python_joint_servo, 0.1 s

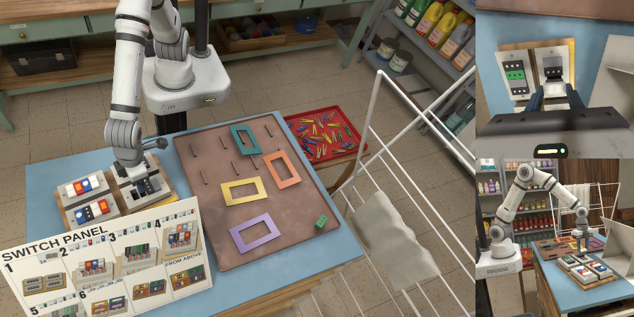R joints 25 28 105 0 47 -126, 530 -220 961, 0 0 -100, 98 19 0, 44. Torso joints 505. Base. Camera 1052 -190 1779, -51 28 -81, 35 93 10
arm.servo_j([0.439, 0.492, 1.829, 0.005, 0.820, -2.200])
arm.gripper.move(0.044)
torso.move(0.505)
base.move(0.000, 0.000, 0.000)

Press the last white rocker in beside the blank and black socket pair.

arm.servo_j([0.440, 0.511, 1.848, 0.008, 0.773, -2.196])
arm.gripper.move(0.035)
